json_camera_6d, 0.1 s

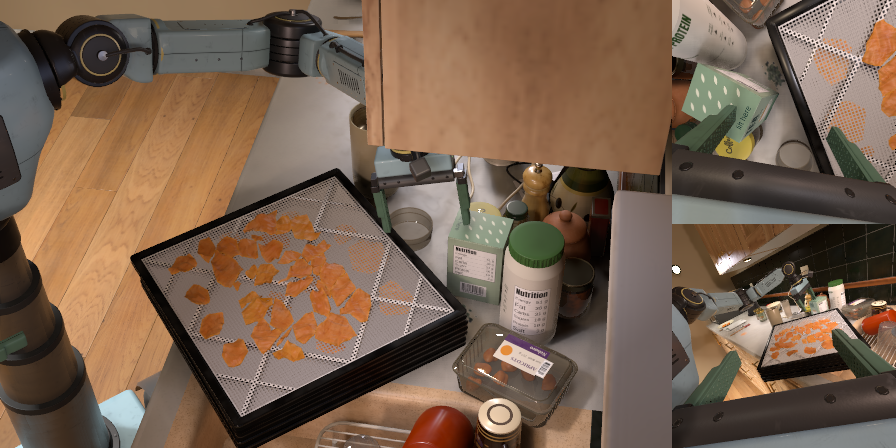R -429 108 1364, 80 -40 45, 60 61 -52, 110. L 136 -7 1638, 20 83 51, -97 10 22, 110. Camera 1291, -5 -71 -70
{"right": {"position": [-0.429, 0.108, 1.364], "rotation": [0.061, -0.684, -0.727, 0.599, 0.608, -0.521], "gripper": 0.110}, "left": {"position": [0.136, -0.007, 1.638], "rotation": [-0.135, 0.543, -0.829, -0.970, 0.099, 0.223], "gripper": 0.110}}

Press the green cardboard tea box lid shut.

{"right": {"position": [-0.429, 0.108, 1.364], "rotation": [0.061, -0.684, -0.727, 0.599, 0.607, -0.521], "gripper": 0.110}, "left": {"position": [0.118, -0.021, 1.612], "rotation": [-0.226, 0.532, -0.816, -0.952, 0.057, 0.300], "gripper": 0.110}}
